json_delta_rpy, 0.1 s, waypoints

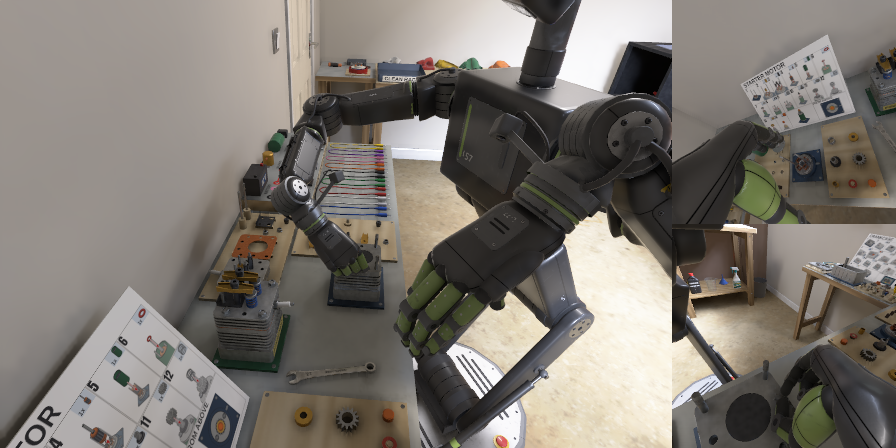R 348 -23 89, -47 -9 -88, -22 97 2, 0, tips 17 35 106, 19 53 108, 7 44 63, -10 41 57, -22 41 52. L 405 344 339, 0 0 -100, -100 0 0, 96, tips 15 12 123, 21 -106 124, 4 -106 125, -13 -107 122, -28 -104 102. Base. Camera 629 574 652, -29 -77 -56, -94 34 2

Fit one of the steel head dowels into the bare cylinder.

{"right": {"position": {"x": -0.4, "y": -0.2, "z": 5.1}, "rotation": {"roll": 0.8, "pitch": -0.2, "yaw": 0.3}, "thumb": {"thumb_x": 0.2, "thumb_y": 4.8, "thumb_z": -2.5}, "index": {"index_x": 1.3, "index_y": -4.1, "index_z": -2.8}, "middle": {"middle_x": 0.0, "middle_y": 0.4, "middle_z": -0.8}, "ring": {"ring_x": 0.0, "ring_y": 0.4, "ring_z": -0.4}, "little": {"little_x": 0.7, "little_y": -1.0, "little_z": 0.8}}, "left": {"position": {"x": 0.0, "y": 0.2, "z": -0.1}, "rotation": {"roll": 0.1, "pitch": -0.1, "yaw": 0.0}}}
